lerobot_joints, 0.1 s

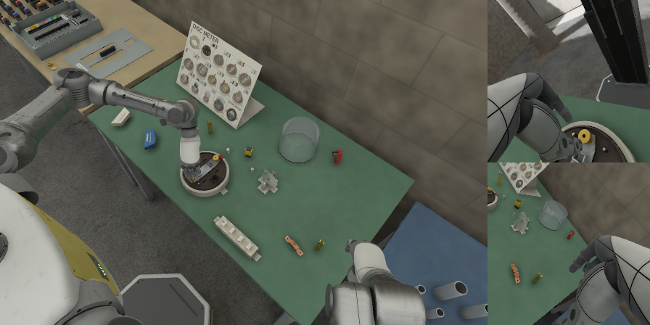R joints 32 106 -41 126 94 -36 7, 525 -439 312, 0 0 -100, 87 50 0, 54, tips 11 2 134, 16 99 135, 7 47 80, -11 43 71. L joints 55 51 -66 105 108 -72 -77, 507 149 106, -2 -1 -100, 66 75 -2, 15, tips 15 -28 134, 16 -73 135, 7 -47 80, -11 -43 71. Torso joints 872. Base. Camera 230 -372 1044, 39 36 -84, 68 -73 1
{"right_j1.pos": 32.3, "right_j2.pos": 105.8, "right_j3.pos": -41.3, "right_j4.pos": 126.1, "right_j5.pos": 93.6, "right_j6.pos": -36.4, "right_j7.pos": 7.0, "right_grip.pos": 52, "right_thumb_x.pos": 10.7, "right_thumb_y.pos": 2.4, "right_thumb_z.pos": 133.6, "right_index_x.pos": 16.4, "right_index_y.pos": 99.2, "right_index_z.pos": 135.4, "right_middle_x.pos": 6.9, "right_middle_y.pos": 46.7, "right_middle_z.pos": 80.2, "right_ring_x.pos": -10.8, "right_ring_y.pos": 43.4, "right_ring_z.pos": 70.9, "left_j1.pos": 55.2, "left_j2.pos": 51.4, "left_j3.pos": -66.2, "left_j4.pos": 104.9, "left_j5.pos": 108.1, "left_j6.pos": -72.0, "left_j7.pos": -76.5, "left_grip.pos": 15, "left_thumb_x.pos": 14.9, "left_thumb_y.pos": -28.2, "left_thumb_z.pos": 134.4, "left_index_x.pos": 16.2, "left_index_y.pos": -72.6, "left_index_z.pos": 135.4, "left_middle_x.pos": 6.7, "left_middle_y.pos": -46.9, "left_middle_z.pos": 79.9, "left_ring_x.pos": -10.7, "left_ring_y.pos": -43.5, "left_ring_z.pos": 70.8, "t1.pos": 872.2, "forward.pos": 0.0, "left.pos": 0.0, "turn_left.pos": 0.0}

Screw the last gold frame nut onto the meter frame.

{"right_j1.pos": 32.3, "right_j2.pos": 105.7, "right_j3.pos": -41.3, "right_j4.pos": 126.1, "right_j5.pos": 93.6, "right_j6.pos": -36.4, "right_j7.pos": 7.0, "right_grip.pos": 53, "right_thumb_x.pos": 10.7, "right_thumb_y.pos": 2.3, "right_thumb_z.pos": 133.6, "right_index_x.pos": 16.4, "right_index_y.pos": 99.3, "right_index_z.pos": 135.4, "right_middle_x.pos": 6.9, "right_middle_y.pos": 47.1, "right_middle_z.pos": 80.0, "right_ring_x.pos": -10.8, "right_ring_y.pos": 43.5, "right_ring_z.pos": 70.3, "left_j1.pos": 51.5, "left_j2.pos": 55.4, "left_j3.pos": -64.9, "left_j4.pos": 110.1, "left_j5.pos": 103.4, "left_j6.pos": -61.4, "left_j7.pos": -62.2, "left_grip.pos": 15, "left_thumb_x.pos": 14.7, "left_thumb_y.pos": -28.3, "left_thumb_z.pos": 134.4, "left_index_x.pos": 15.5, "left_index_y.pos": -72.9, "left_index_z.pos": 135.4, "left_middle_x.pos": 6.5, "left_middle_y.pos": -47.1, "left_middle_z.pos": 79.9, "left_ring_x.pos": -10.7, "left_ring_y.pos": -44.0, "left_ring_z.pos": 70.1, "t1.pos": 872.2, "forward.pos": -0.1, "left.pos": -0.1, "turn_left.pos": 0.0}
